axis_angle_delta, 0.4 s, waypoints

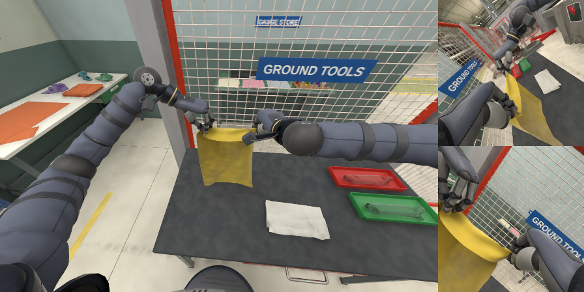R 542 -93 1252, 45 8 -89, 87 17 46, 0, tips 14 50 123, 23 54 127, 3 45 124, -12 47 122, -28 49 109. L 534 95 1250, 3 -23 -97, -10 97 -23, 0, tips 12 -47 121, 20 -52 126, 3 -56 126, -13 -47 122, -28 -49 109. Base. Head 5 45. Camera 131 7 1578, 70 6 -71, 9 -100 0

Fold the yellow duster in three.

right position: -1.1 0.2 1.4; rotation: 0.53 -0.85 0.00 1.1; thumb: 0.5 2.8 -1.6; index: -0.4 -2.2 -1.0; middle: 0.2 -0.7 -0.4; ring: 0.0 0.1 0.0; little: 0.0 0.1 0.0
left position: -0.6 0.1 1.5; rotation: -0.32 -0.02 -0.95 1.6; thumb: 0.8 -2.4 -1.4; index: -0.2 2.0 -1.0; middle: 0.2 1.2 -0.6; ring: 0.0 0.0 0.0; little: 0.0 0.0 0.0
base: 0.0 0.0 0.0
